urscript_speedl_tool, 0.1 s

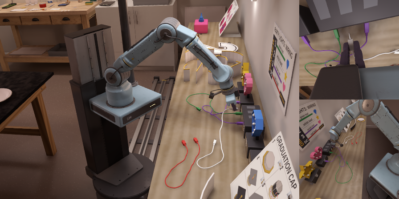R 372 788 1311, 33 94 -5, -16 0 -99, 10. Base. Camera 888, -3 48 88, 100 7 0

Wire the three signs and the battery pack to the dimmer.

speedl(in_tool([-0.027, 0.001, 0.076, 0.00, 0.00, 0.00]), a=5)
rq_move(255)
set_base([0.000, 0.000, 0.00])
